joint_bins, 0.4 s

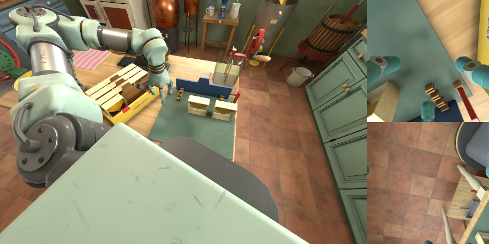R joints 128 88 -94 119 -145 164 52, 290 -460 1137, 0 0 -100, 0 100 0, 142, tips 0 -82 147, 71 41 147, -71 41 147. L joints 108 69 -116 125 -121 96 132, 382 352 950, 1 4 -100, -27 96 4, 73, tips 0 45 146, 39 -22 147, -38 -22 146. Torso joints 383. Base. Head 32 59. Camera 81 36 1402, 43 27 -86, 53 -85 0

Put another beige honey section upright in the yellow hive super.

129 128 128 128 127 129 127 255 128 128 128 128 128 128 128 128 128 117 72 139 92 148 117 99 132 128 128 128 128 128 128 128 128 128 128 128 128 128 128 128
